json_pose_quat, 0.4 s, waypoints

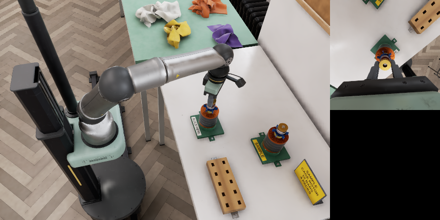R 509 -90 178, 0 0 -100, -66 -75 0, 33. Base. Camera 176 -701 976, 14 60 -79, 97 -23 0
{"arm": {"position": [0.509, -0.090, 0.178], "rotation": [0.002, 0.936, -0.351, 0.001], "gripper": 0.033}, "base": [0.000, 0.000, 0.000]}

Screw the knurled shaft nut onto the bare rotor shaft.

{"arm": {"position": [0.508, -0.091, 0.172], "rotation": [0.001, 0.936, -0.352, 0.001], "gripper": 0.000}}
